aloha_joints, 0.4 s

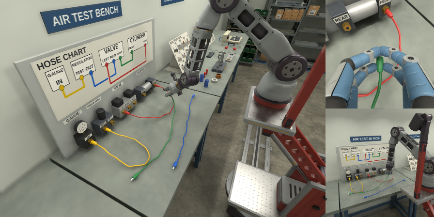R joints -21 47 125 55 -41 81, 755 71 959, 65 -33 -68, -47 -88 -1, 0, tips 18 -4 144, 18 5 145, -18 12 145, -18 -13 145. Torso joints 555. Camera 334 946 1556, 37 -71 -60, -88 -47 0
[-0.365, 0.816, 2.176, 0.959, -0.723, 1.419, 0.00, 0.018, -0.004, 0.144, 0.018, 0.005, 0.145, -0.018, 0.012, 0.145, -0.018, -0.013, 0.145, 0.555]

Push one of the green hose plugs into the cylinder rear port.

[-0.286, 0.861, 2.132, 0.510, -0.757, 1.499, 0.00, 0.018, 0.019, 0.129, 0.018, -0.030, 0.119, -0.018, -0.022, 0.123, -0.018, 0.023, 0.123, 0.555]
